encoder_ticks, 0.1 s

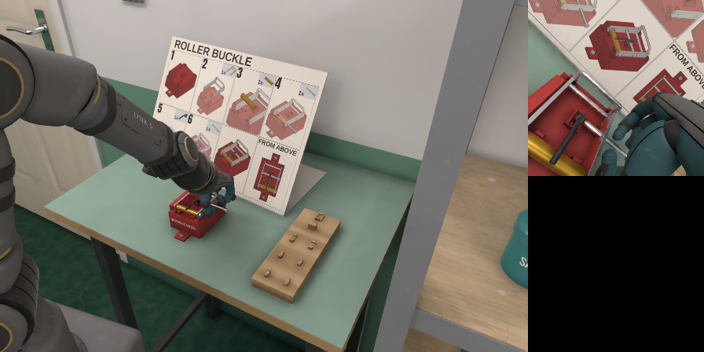R joints -130 -9 -146 131 -43 6 41, 449 -105 39, 0 1 -100, 95 -30 0, 6, tips 14 26 91, 15 53 91, 6 37 61. Torso joints 502. Base. Camera -126 -399 573, 77 27 -58, 33 -95 0
573,1948,389,3544,1562,2117,2513,6,14,26,91,15,53,91,6,37,61,502,0,0,2048

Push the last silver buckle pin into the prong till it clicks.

687,1940,458,3540,1611,2113,2427,6,14,26,91,15,53,91,6,37,62,502,0,0,2048
